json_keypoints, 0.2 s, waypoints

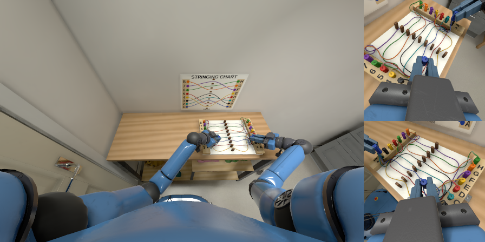R 484 -459 918, 56 60 -57, 73 -68 0, 14. L 482 -230 920, 35 -74 -57, -91 -43 0, 14. Base. Camera 105 -1 1597, 60 -1 -80, -1 -100 0
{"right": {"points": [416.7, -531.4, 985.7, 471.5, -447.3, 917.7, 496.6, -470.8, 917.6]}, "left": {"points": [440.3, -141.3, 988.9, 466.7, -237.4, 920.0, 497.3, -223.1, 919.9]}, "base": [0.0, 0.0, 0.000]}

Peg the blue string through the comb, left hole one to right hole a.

{"right": {"points": [405.0, -554.3, 968.6, 457.2, -470.2, 900.2, 473.1, -482.4, 900.2]}, "left": {"points": [438.5, -118.8, 970.5, 453.9, -216.6, 902.0, 473.2, -211.4, 901.9]}, "base": [0.0, -0.1, 0.000]}
